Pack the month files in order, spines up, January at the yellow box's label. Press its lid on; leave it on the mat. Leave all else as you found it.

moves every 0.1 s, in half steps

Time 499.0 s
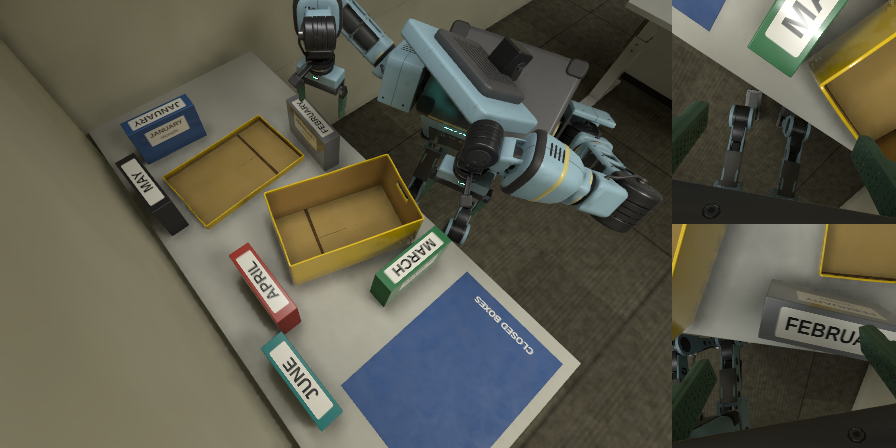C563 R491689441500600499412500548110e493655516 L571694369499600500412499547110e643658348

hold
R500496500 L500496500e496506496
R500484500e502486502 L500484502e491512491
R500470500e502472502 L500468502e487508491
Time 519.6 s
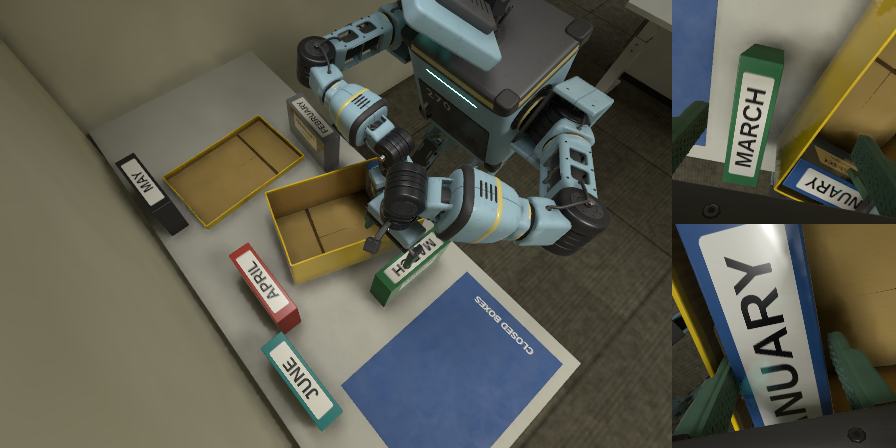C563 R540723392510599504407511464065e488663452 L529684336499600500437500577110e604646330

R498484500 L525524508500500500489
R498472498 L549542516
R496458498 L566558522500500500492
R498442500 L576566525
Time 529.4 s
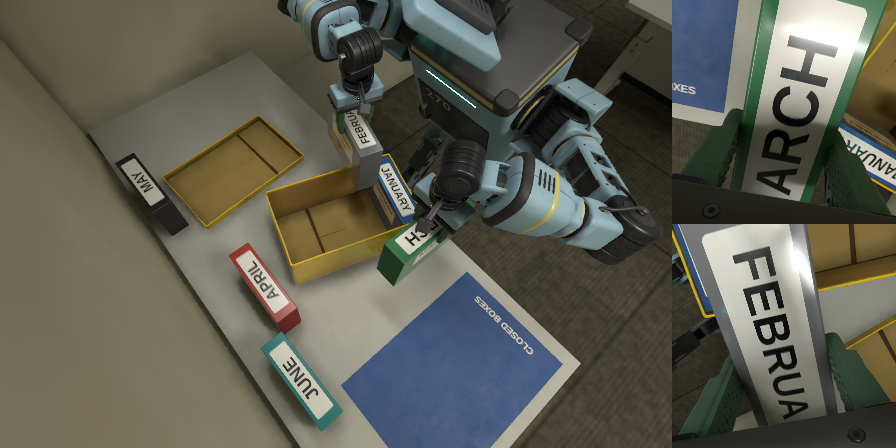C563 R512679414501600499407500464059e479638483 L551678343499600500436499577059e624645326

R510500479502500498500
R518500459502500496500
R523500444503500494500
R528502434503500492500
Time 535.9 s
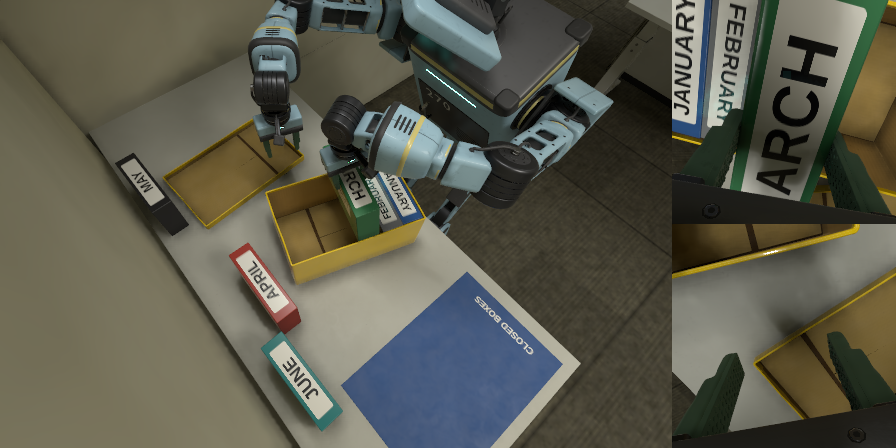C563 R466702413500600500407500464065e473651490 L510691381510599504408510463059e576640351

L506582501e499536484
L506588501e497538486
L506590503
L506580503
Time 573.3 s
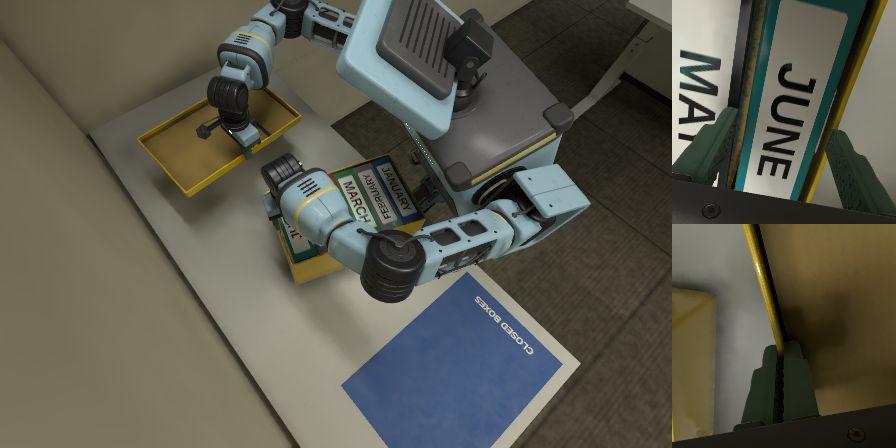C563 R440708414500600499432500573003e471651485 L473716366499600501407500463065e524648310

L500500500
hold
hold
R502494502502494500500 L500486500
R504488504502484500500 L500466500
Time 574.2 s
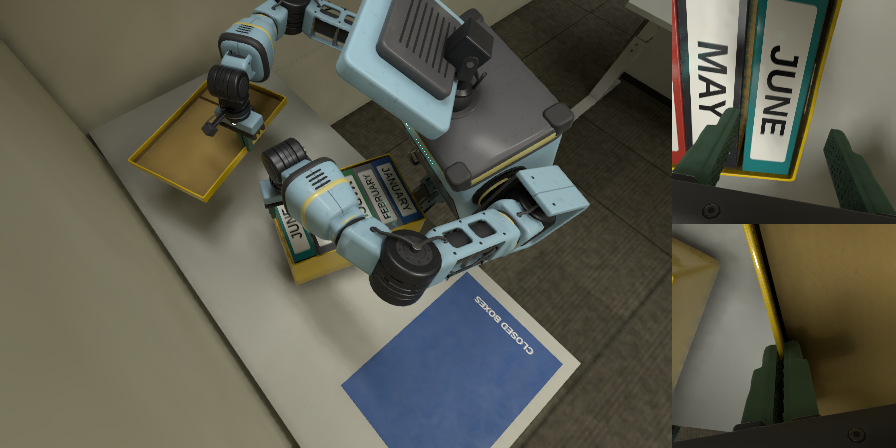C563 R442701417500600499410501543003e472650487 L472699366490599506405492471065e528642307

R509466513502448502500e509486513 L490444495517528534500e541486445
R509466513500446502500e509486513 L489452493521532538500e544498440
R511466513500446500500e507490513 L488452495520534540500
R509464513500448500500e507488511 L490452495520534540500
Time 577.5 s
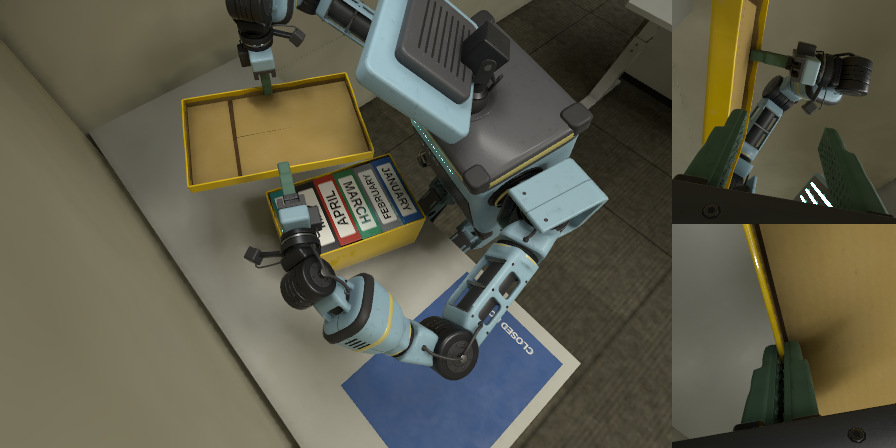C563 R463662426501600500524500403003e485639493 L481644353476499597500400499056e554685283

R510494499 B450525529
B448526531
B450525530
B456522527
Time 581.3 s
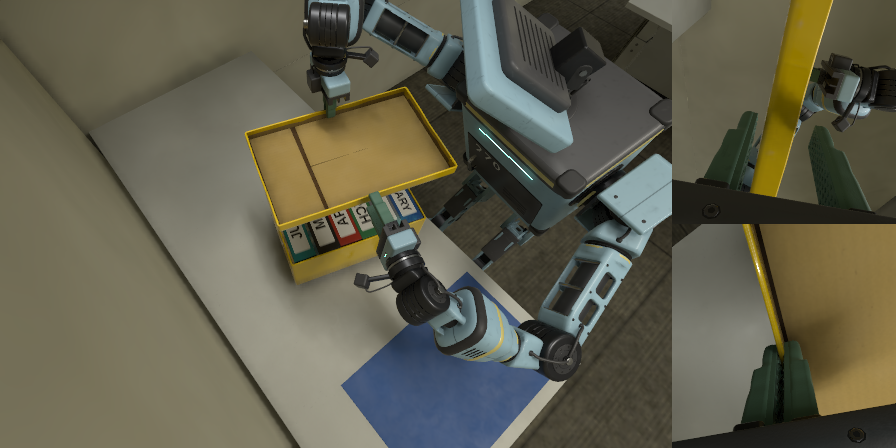C563 R497662409500600500536500407003e511639477 L519659350464499593501400500034e606694283

L495502516
hold
L500500502
L500500500500500500475
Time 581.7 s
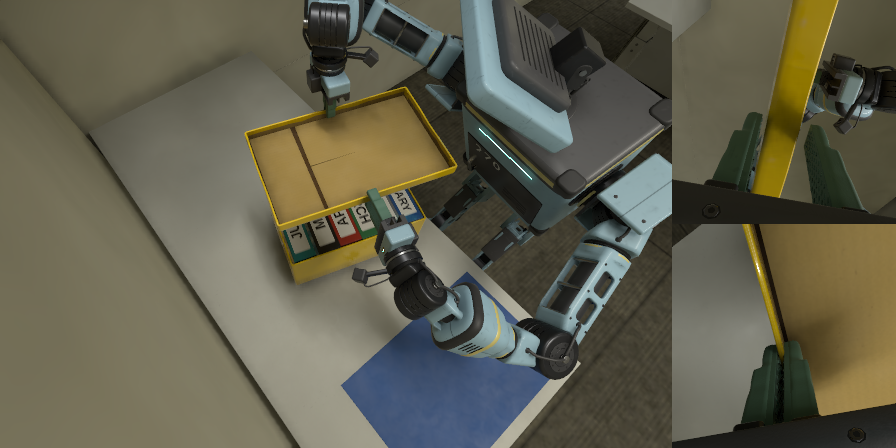C563 R497662409500600500536500407003e511639477 L518659352464500593501400500034e605694284

hold
hold
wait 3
R500500500500500500527
hold
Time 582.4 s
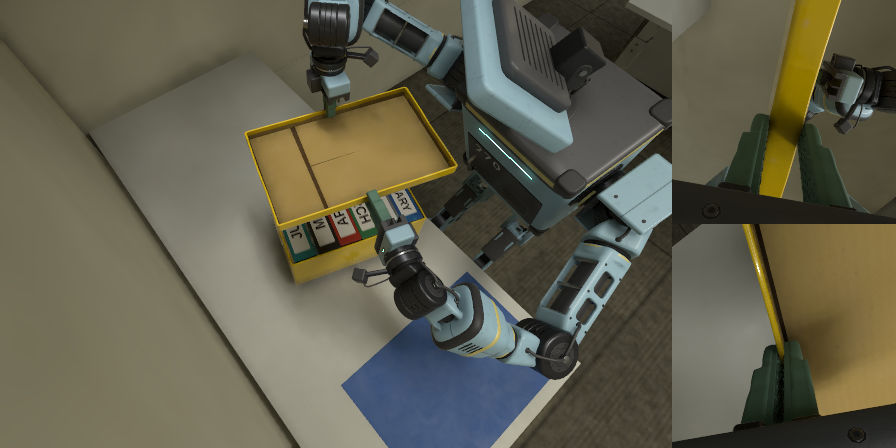C563 R497662409500600500536500407007e511639477 L518659352464500593501400500024e605694284

hold
hold
hold
hold
R500494500
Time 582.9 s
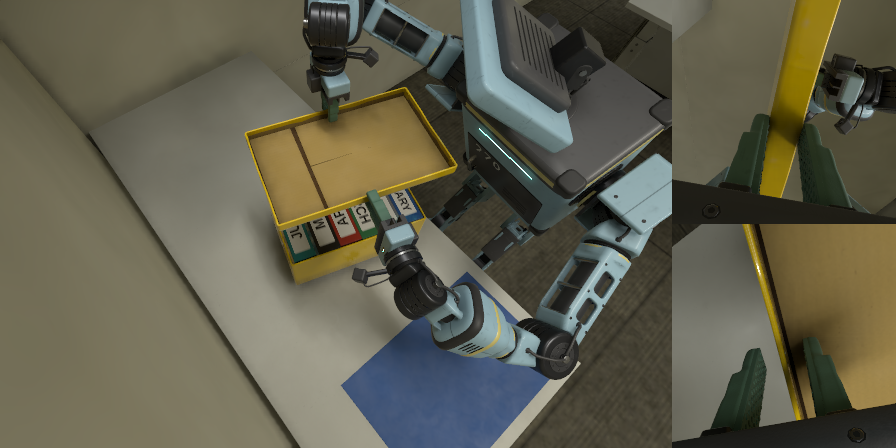C563 R497661409500600500536500407030e511639477 L518659352464500593500400500024e605694284

R500482500e508480499
R497468510e514472505
R490456525e513476509
R479458550e520478528
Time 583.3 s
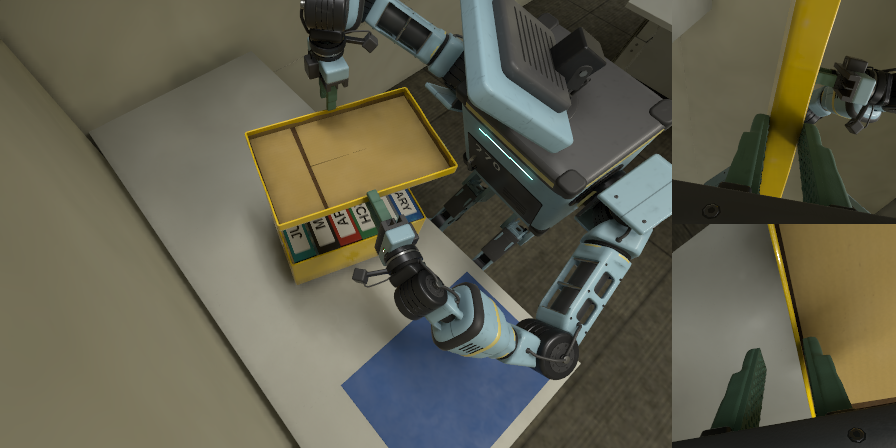C563 R496655411500600500536500407030e513635478 L518659352464500593501400500024e605694284

R469468576500502500500e530478551
R468478583500510500504e533480557 L500500502502500496500
R473486572500520500500e530486547 L500500502505500490500
R480494548500530500507e519492530 L500500500508500479500
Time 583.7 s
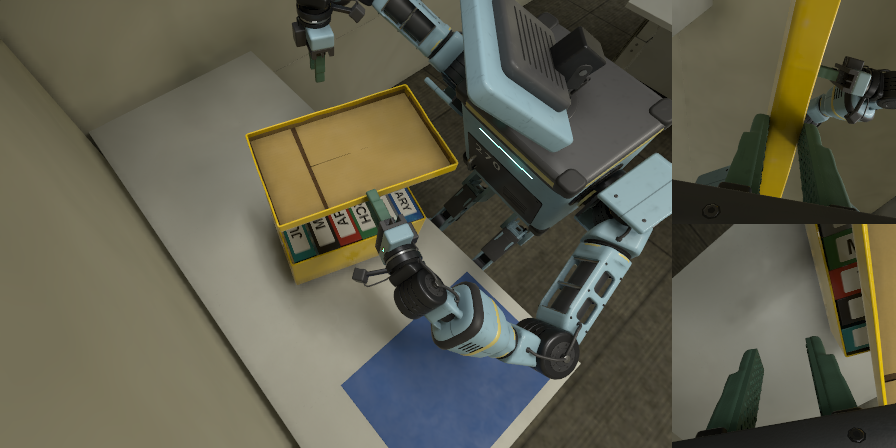C563 R490650429501600499525499403040e520631489 L518660352464500593495400498024e605694284

R488500523502540500500e511496515 L500500498515500465500
R495502508502548502508 L500498498520500452500
R500508502500552500500 L500502498526500438500e509478485
R500508502500552500507e496510502 L500498500531498428500
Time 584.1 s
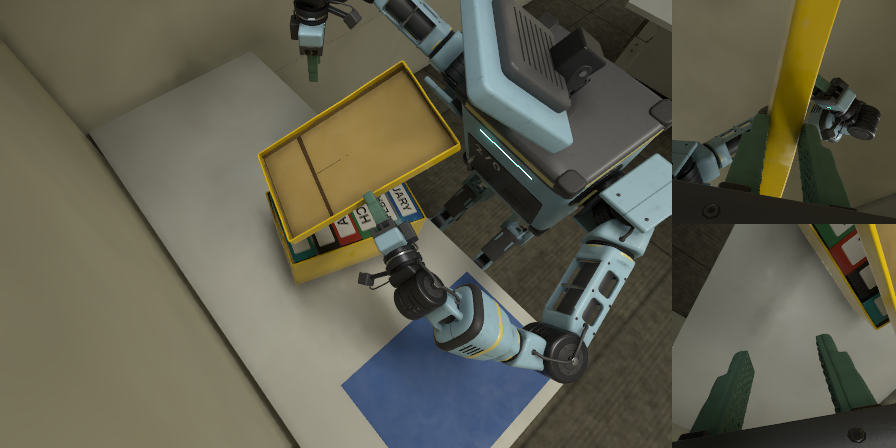C563 R489651431500600499489499401055e522631491 L518659352464500593455413482024e606690282

R500508500500552500500 L500500500531500424500
R500508500500552500508 L500498500531500424500
R500508500500554500500 L500500500531500422500
R500506500500554500507 L500500500531498422500
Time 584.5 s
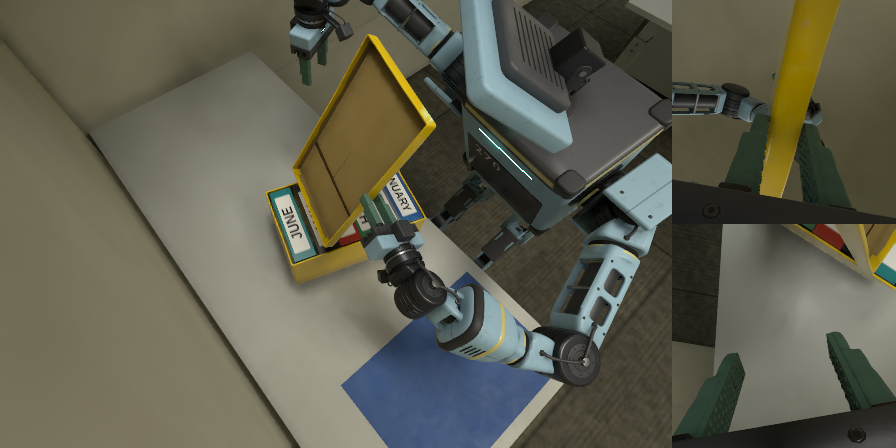C563 R488652431500600499450500413070e521632492 L518659352463500593415459467024e608684279

R500506498500552500500 L500500498531498424500e509470489
R500508498500552500508 L502502500533500425500
R500508500500552500500e496508502 L500510500533500423500
R500508500500552500507e492516501 L500518500531500422500
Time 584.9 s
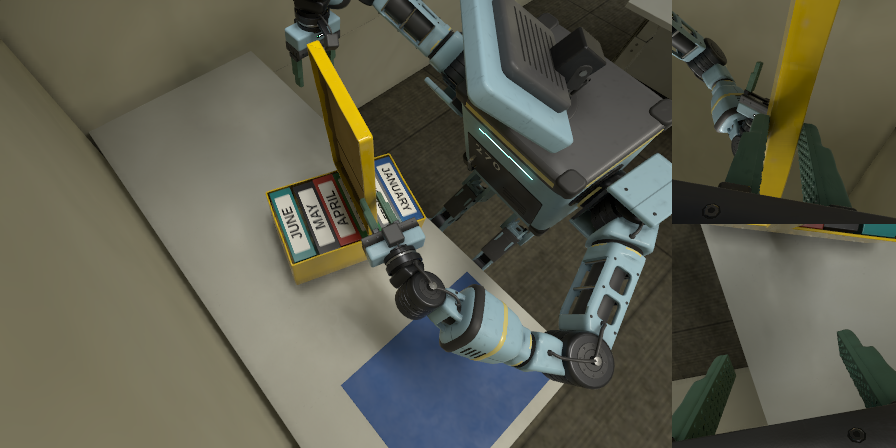C563 R489654431500600499420500439085e521633492 L518661352463500593409521464024e609679277

R500508500500550500500e496508502 L500518500531500424500
R500508500500540500500e502500502 L500526500531500424500
R500504500500526500500 L500534500531498428500
R500502500500514500500 L500548500528498432500
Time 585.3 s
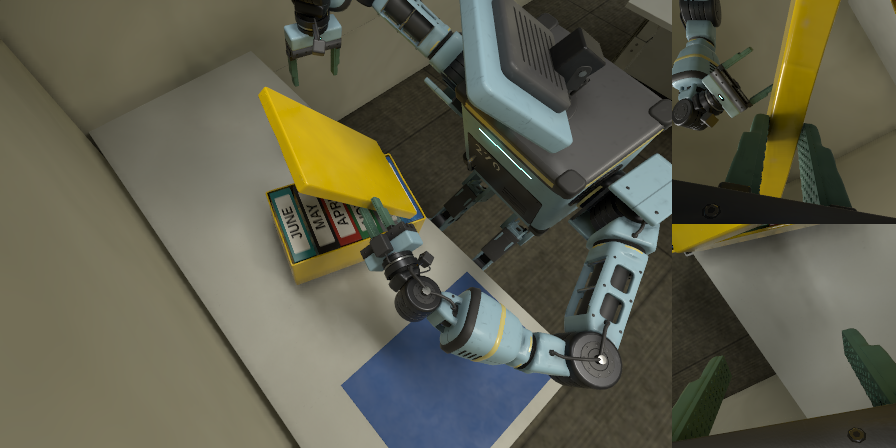C563 R488655431500600499407500462086e521634493 L518668352463500593437574475024e611676276

R500500500500506500500 L502560500526500434500
R500500500500502500503 L502572500526500438500e502512500
L500574500525500442500
R503500494 L500576500523500448500
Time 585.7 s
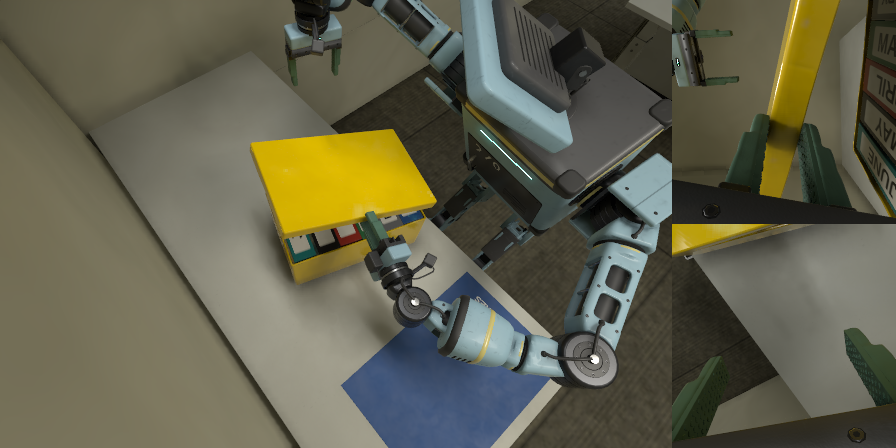C563 R488655431500600499407500464089e521634493 L518683352463500593479597492024e611679276

R505500484 L500580502518500457500
R511500469 L502580500513500471500
R518500453 L502580500508500483500
R520500452 L500568500503500490500
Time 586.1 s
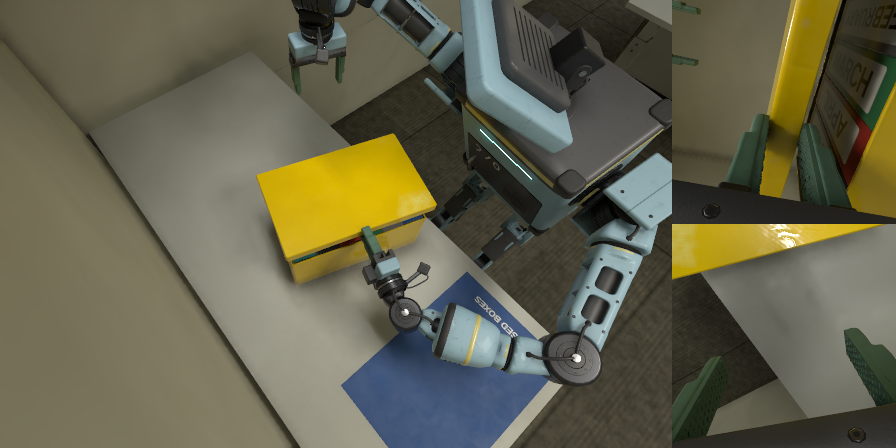C563 R491655423500600499407500464089e519632489 L518701352463500593499600500024e611687278

R515500463 L500548500
R508500479 L500526502
L500510502
hold
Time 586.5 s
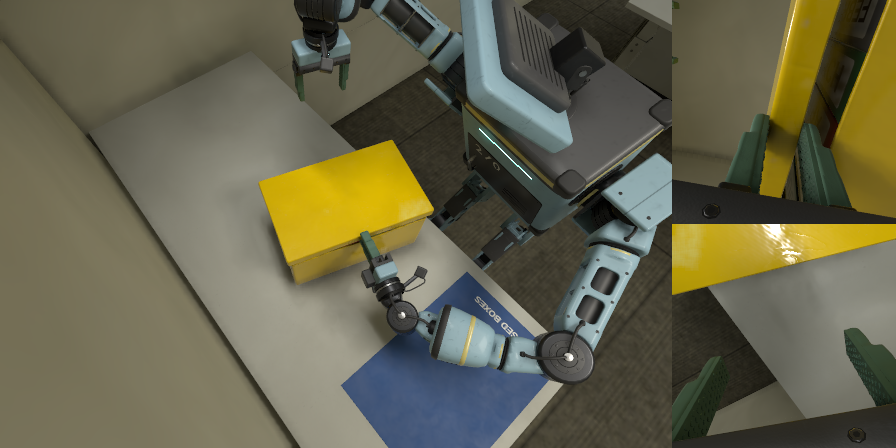C563 R493655419500600500407500464089e519630485 L518706352463501593500600499024e610690279

hold
R502500500
L500500498
L502504498504500502500
L504510498
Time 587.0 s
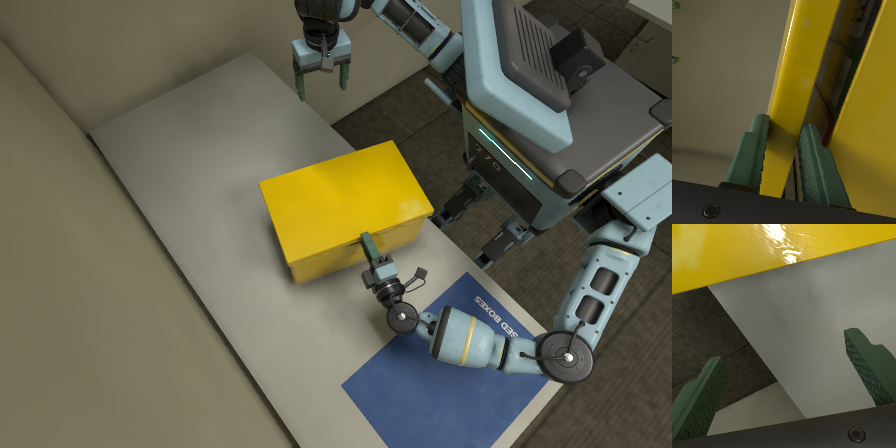C563 R493655419500600499407500464089e519630485 L518706352463500593499600500024e611691279

L504516496504500502500e502512504
L502516496504500502500e500512504
L502520500504500502500e499514506
L500520502e497514506
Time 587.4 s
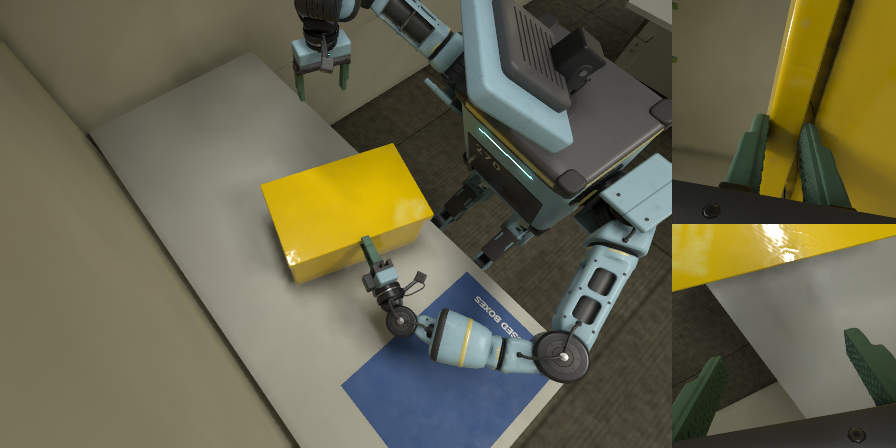C563 R493655419500600499407500464089e519630485 L519711351463497593498600502024e611694280

L498514504
L499516506
L500516502498500500500
L500516500
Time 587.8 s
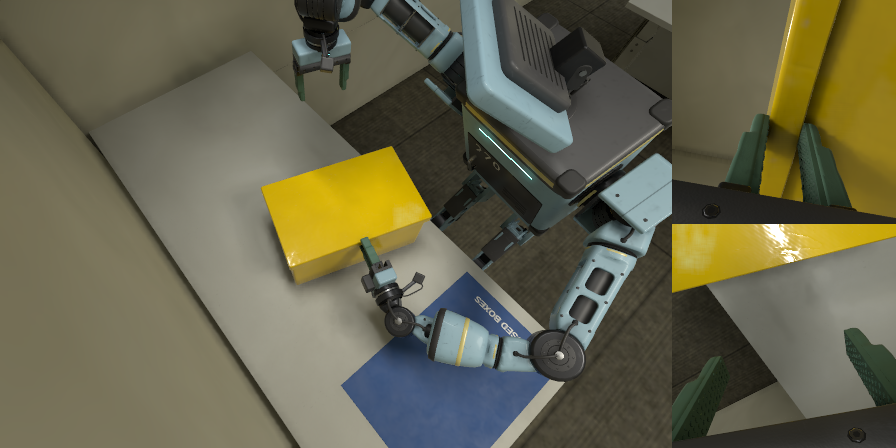C563 R493655419500600499407500464089e519630485 L518714352463498593498600501024e611696281

L500516500
L500514502500500498500
L500510502
L500506500498500500500
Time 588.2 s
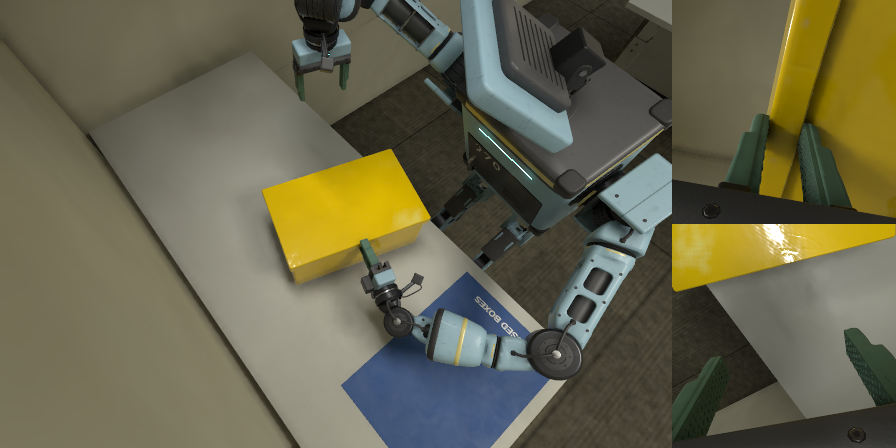C563 R493655419500600499407500464089e519630485 L518717352463499593499600501024e610697282

hold
hold
R503514488500500500496 L500500500502500500518
R508530475500500500488
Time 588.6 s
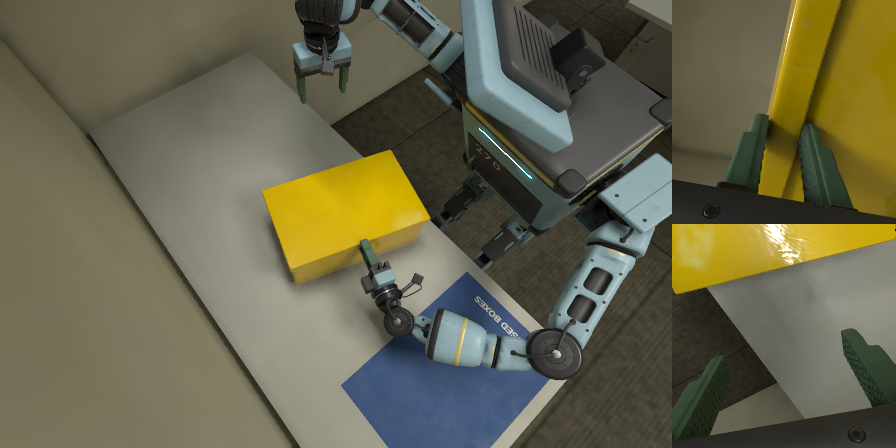C563 R493656418500600499407500464085e518630485 L518717352463499593499600500025e610697282

R518554455e492502481
R526576436500500500492e487504471
R531590426e480510460
R531594422500500500492e476514452
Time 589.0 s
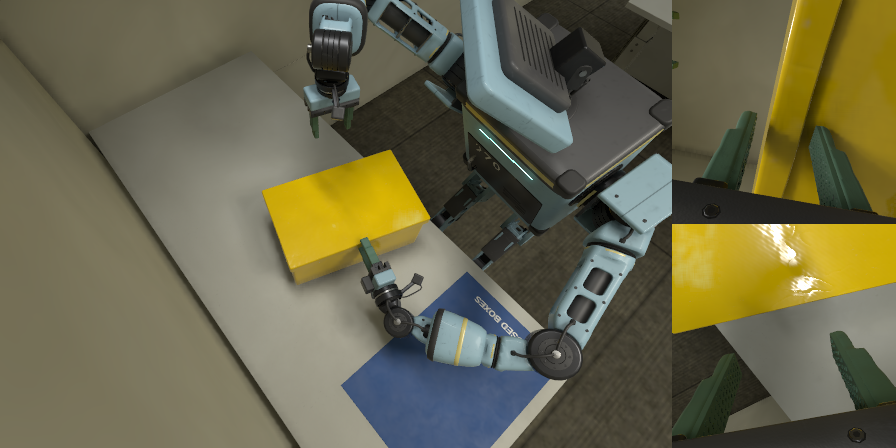C563 R499674403500600500407500464062e515632479 L518717352463499593499600501042e610697282

R531596422e477514442
R531598422498500500492e478516436
R529594426e480518432
R526590432498500500497e482522434
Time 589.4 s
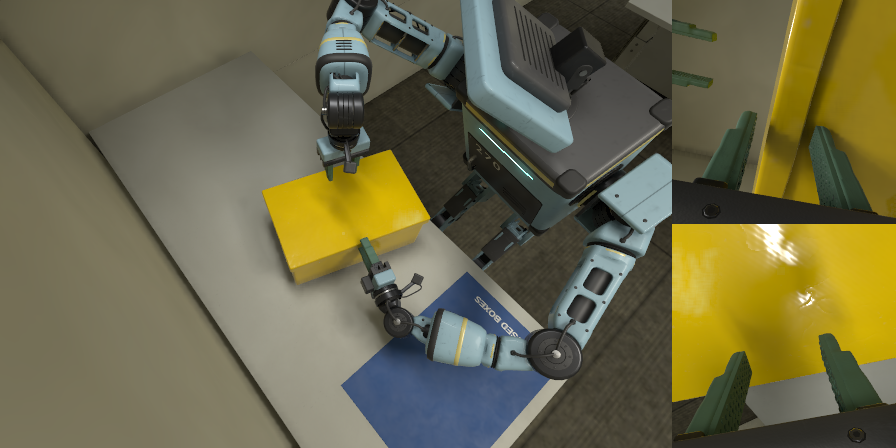C563 R505695386500600500407500464050e510635465 L518717352463499593499600501042e610697282

R521588448e485526444
R513578465
R506558482
R503536494 L500498500
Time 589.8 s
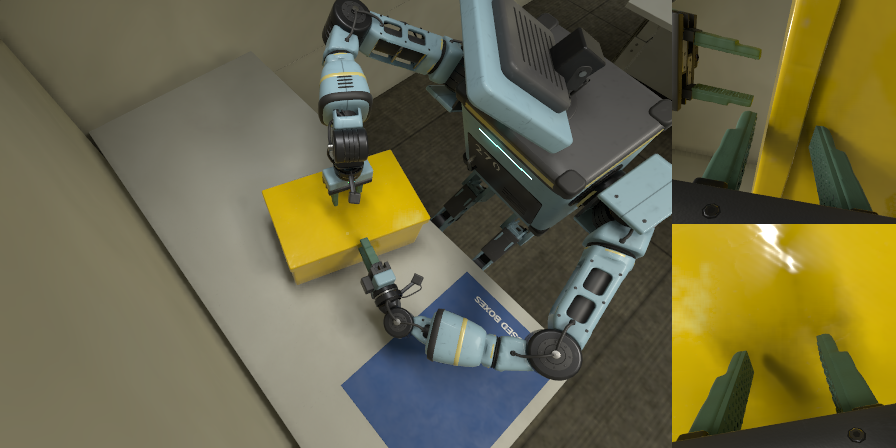C563 R507710380500600500407500464050e507641456 L518717352463499593499600501042e610697282

R500518498
R500506500
hold
hold
R500504500
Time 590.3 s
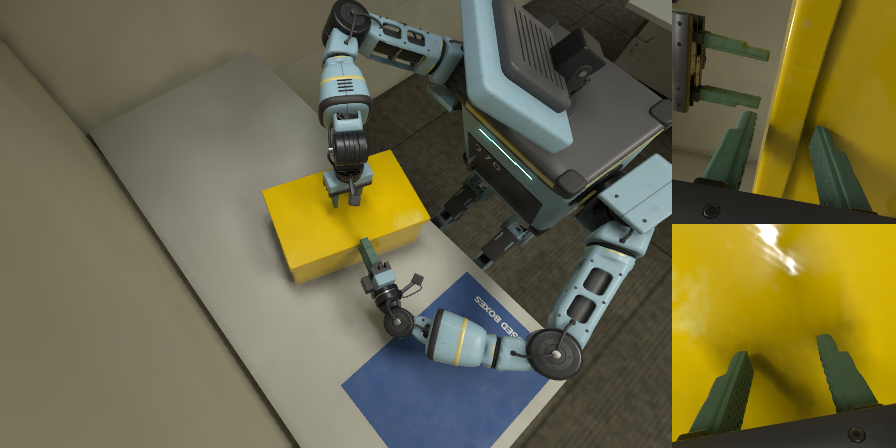C563 R508712380500600499407499464050e507642456 L518717352463499593499600501042e610697282

R500508500
R500512500
R498514500
R498518500
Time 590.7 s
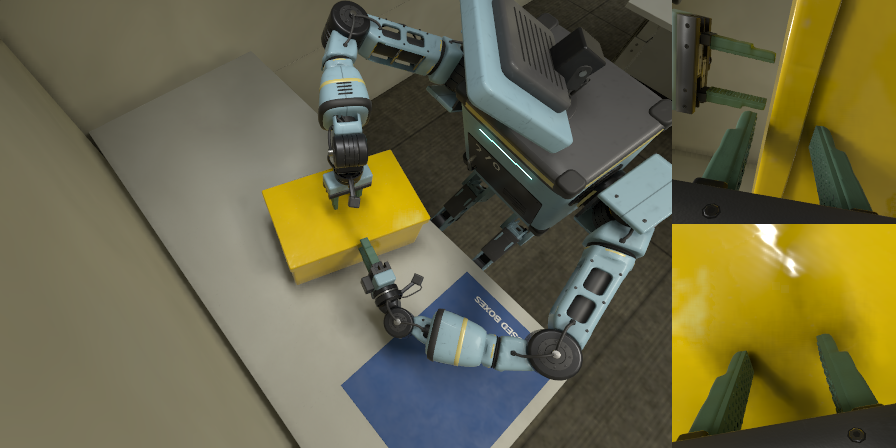C563 R507714380500600499407499464050e506643455 L518717352463499593499600501042e610697282

R498518500
R500518500
R500524500
R500528500
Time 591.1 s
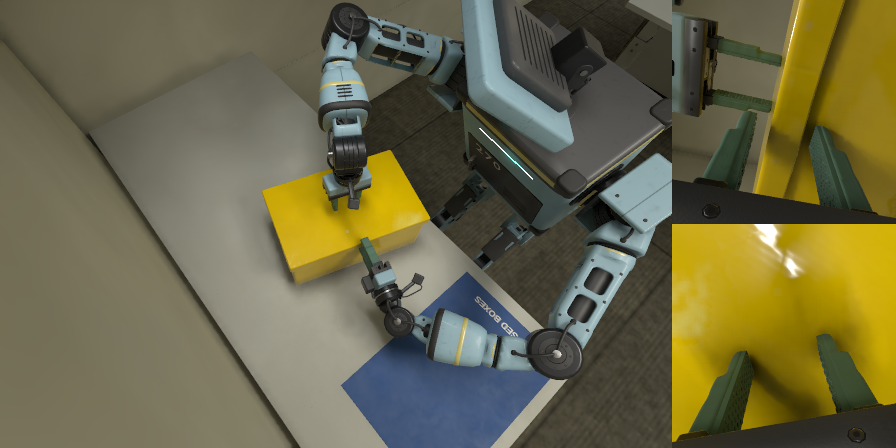C563 R507716380500600499407499464050e506644455 L519717352463499593499600501042e610697282

R500528500
R500530500
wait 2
R498516500
R498500500e502494500
R500476500e506482503
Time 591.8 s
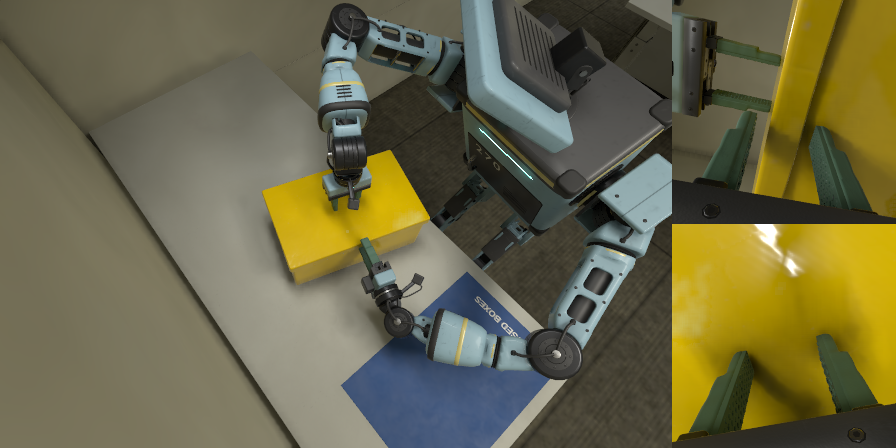C563 R507716380500600500407500464050e506644455 L518718352463499593499600501042e610697282

R500450500e510472505
R500448500500500500500e508478505
R500462500e506484503
R498480500e502494502
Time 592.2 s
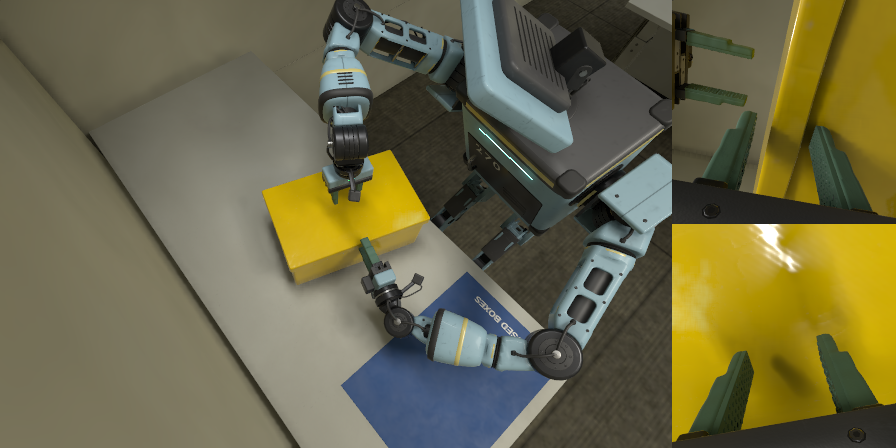C563 R507706380500600500407500464050e508639456 L518717352463499593499600501042e610697282

Re500500502
R500502500
hold
R500500500500498500503
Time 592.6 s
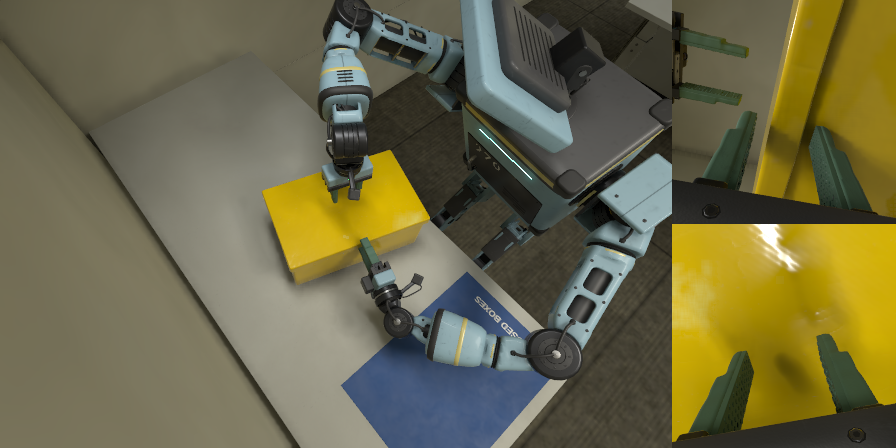C563 R507705380500600500407500464050e508639456 L518717352463499593499600501042e610697282

R498500504496492502500 L500500496
R495500508494486503507 L503500490
R493500515488474505500 L505502484
R490498519483462507507 L508508483500500500497
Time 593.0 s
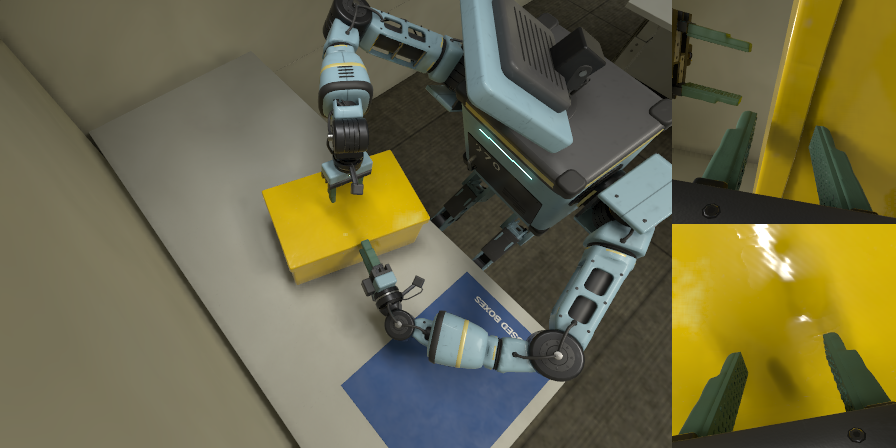C563 R506705381498600494412495453059e507641461 L519717350462499593499600501042e611697281

R488496523479454508500e502518564 L507522487
R488496525477452508508e505522573 L503534494500502500497
R488498525477452508500e507528573 L500544500
R488498525479452510507e510530569 L498546504500500500497
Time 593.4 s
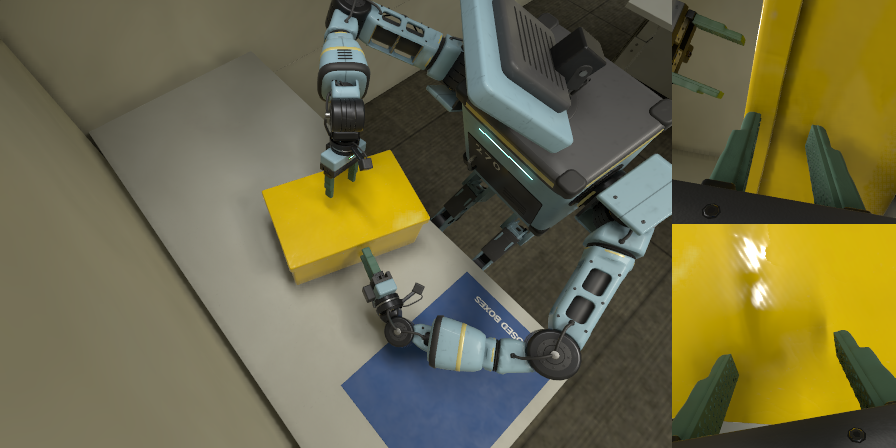C563 R504705387496597477434480427074e509646476 L520724348463499593499600501036e611700282

R488496525477452510500e514530566 L500546504
R490496525477450510507 L500542504
R490496527479450508500 L500532504
R490494525477452508508 L498516502
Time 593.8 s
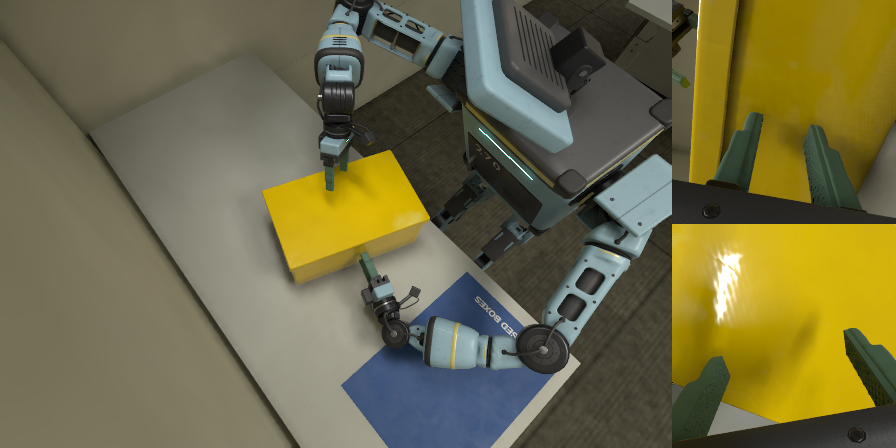C563 R501703392501592460467463413088e512653490 L519733349463499593499600501033e610705286

R492496525477452510500 L500508500
R492496527477452510507 L500504500
R492496527479450508500
R492498525479452508506
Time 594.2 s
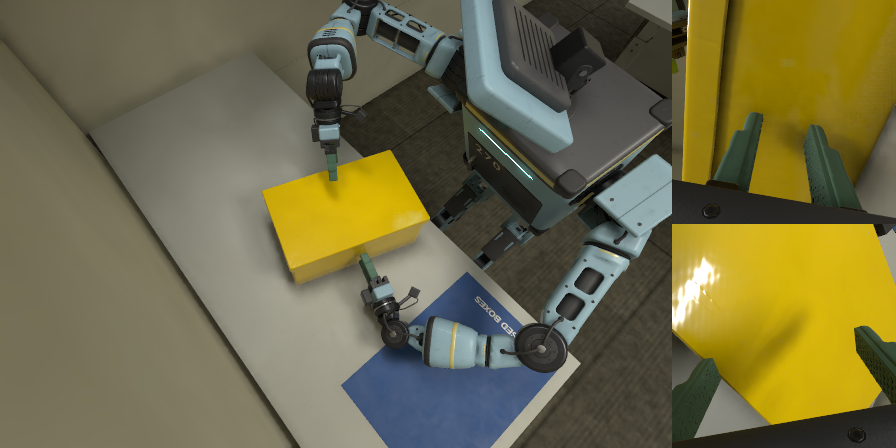C563 R499703399511584448503447415103e517660500 L519734349463499593499600501033e610705286

R494504522479456508500
R496516518483464509500e510512519
R499538508490476505500e503510506
R502558498496488502500e496514496
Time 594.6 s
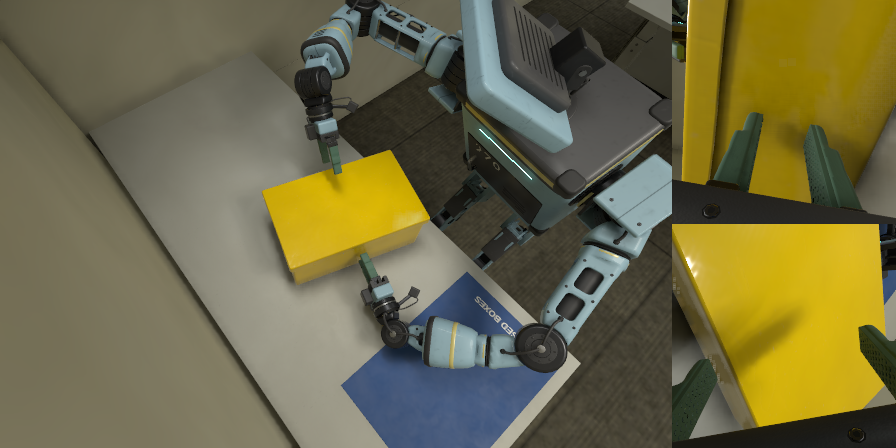C563 R498707402522579442527438426109e519663504 L519734349463499593499600501033e610705286

R503568492e493516491
R503566492e495514493
R503550494
R502530496
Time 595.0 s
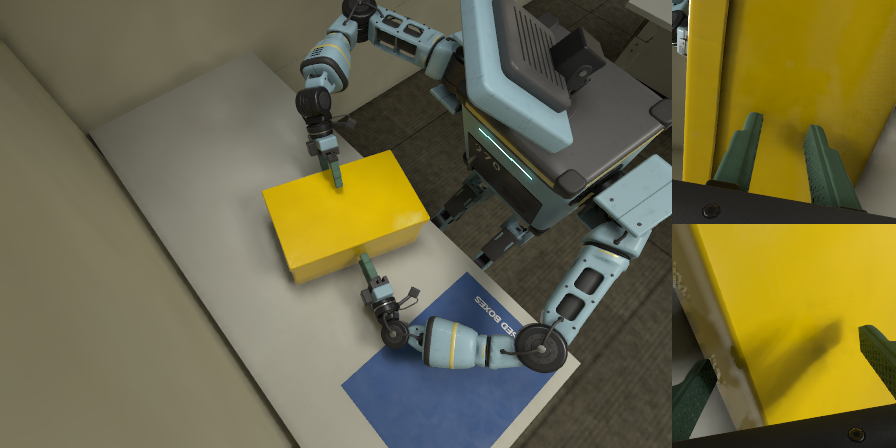C563 R499720401523578442529438427109e518666502 L519734349463499593499600501033e610705286

R502514498
hold
R500500500
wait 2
R502500496 L498500504
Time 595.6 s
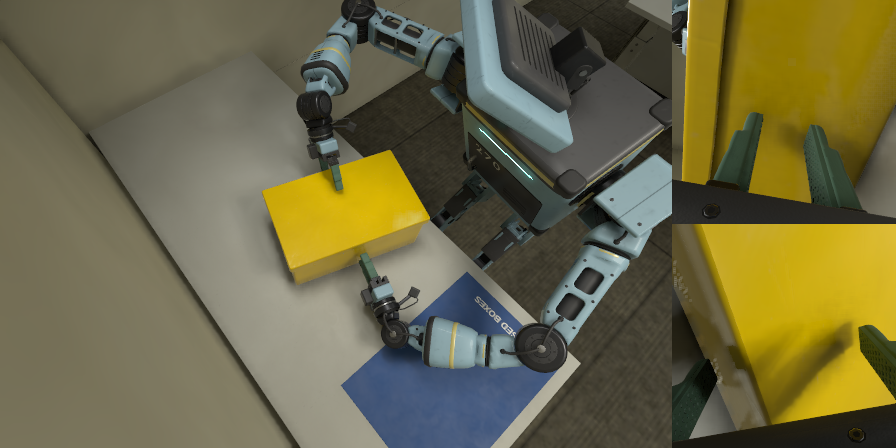C563 R499722400522578442528438427109e517667502 L519734349463499593499600501033e610705286

R503500490 L495500510498500498500
R505500486 L495500514
R505500486498500502500 L495500516
R505500488 L495500514
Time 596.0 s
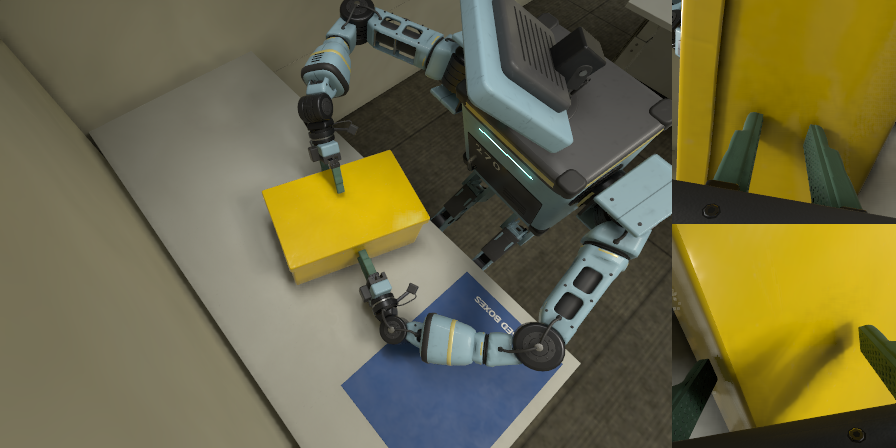C563 R500722398522578442529438427109e516667501 L518734351463500593500600500033e609705287

R505500488500500500500 L495500512
R507500487 L493500513
R508498483 L492500517
R510498479 L490498521
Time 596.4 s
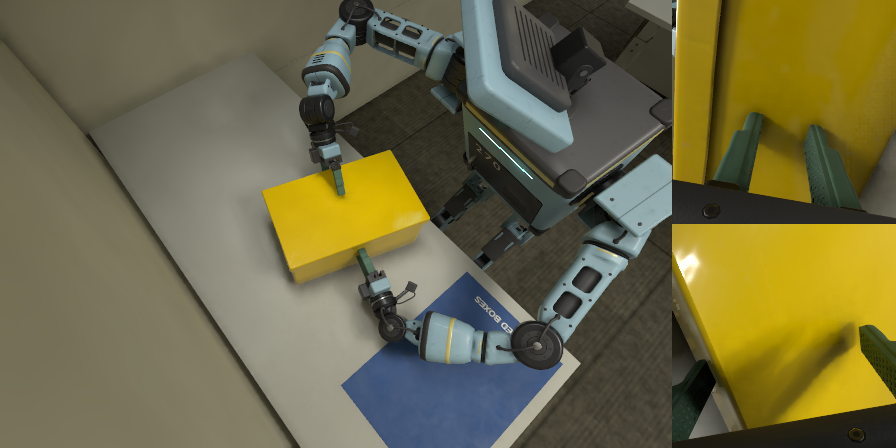C563 R500722397521580443529440426110e516667499 L518734352463500593500600500033e608706288

R512498475 L490496525
R512496473 L490490527
R515492469 L490482527
R515484469 L490476527
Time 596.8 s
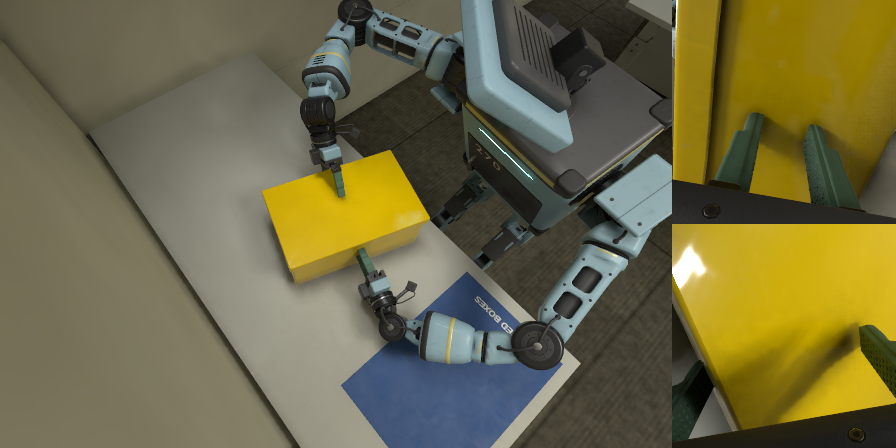C563 R500722396520582446529443424110e515666498 L517734352462501593500600499032e608705287

R515476471 L491474529
R516472475
R516472475
R516476475
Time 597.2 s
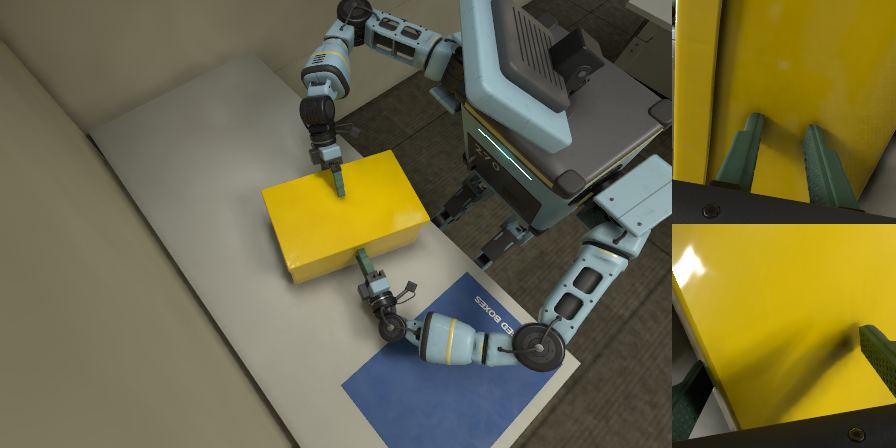C563 R500721396520582446529443423110e515666498 L517733352462501593500600499031e608704287

hold
hold
L493482534
hold
R519482472 L497482530
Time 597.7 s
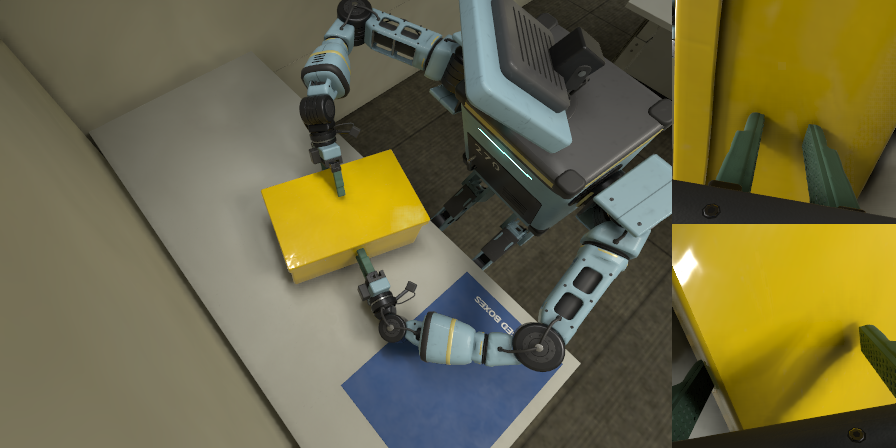C563 R500720396520582446529443423110e515665498 L517733352462501593500600499031e609704287

R521482466 L502480524
R528480456486496497500e490492481 L509478515502500500500
R535478447 L513476507502498500500
R542474436486494497500 L522476496502498502500
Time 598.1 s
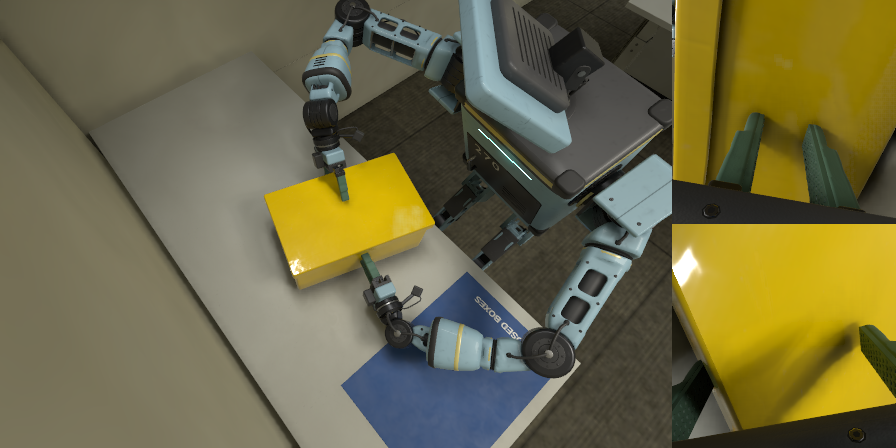C563 R503720392521582446530443424110e513664495 L520732348461501592500600499031e612704284

R549474426 L531476487502498502500e530484475
R554476416486492495500 L538476477502496500500
R558478411486492495500 L541476472502496500500
R563480405486492497500e475492425 L545478464502496502500
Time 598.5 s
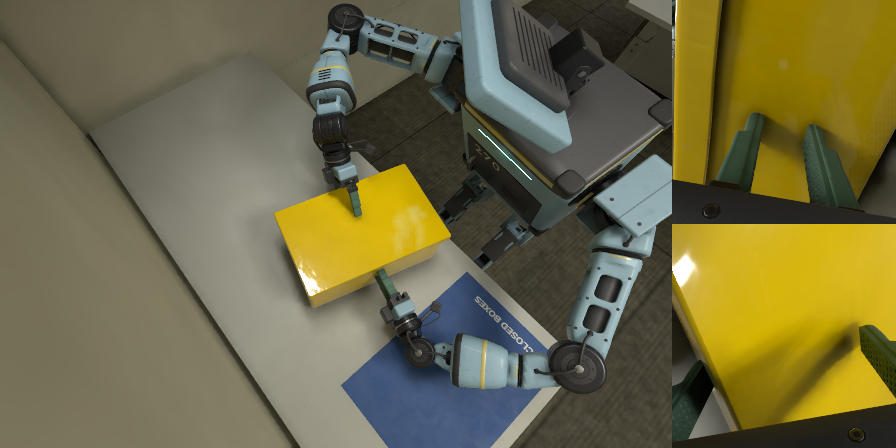C563 R511719377523582448533443425110e508662484 L531730334457501590500600499031e623701276

R567478400486492497500e477484418 L550480458502496502500
R570478396486492495500e480492412 L552482457502494502500
R570478394486492495500e484494408 L550480454502494502500
R572484396486490495500e488498407 L552486455502496500500
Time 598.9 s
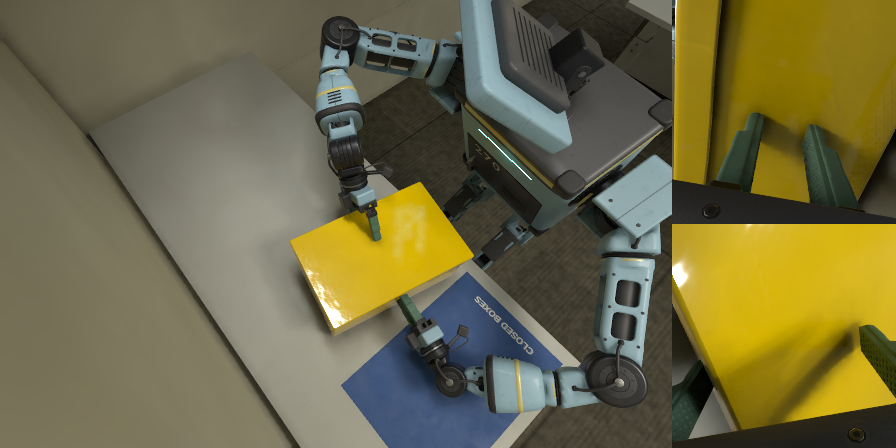C563 R523718360526582449537443427110e504659466 L544730318453501588500600499031e639698270

R572480396484490495500e497494403 L550482452502494500500
R572478396486492495500e500500406 L548482452500494502500
R572476394486492497500e507500402 L548480452500494502500
R574486396486492495500e511510405 L550490454502496500500
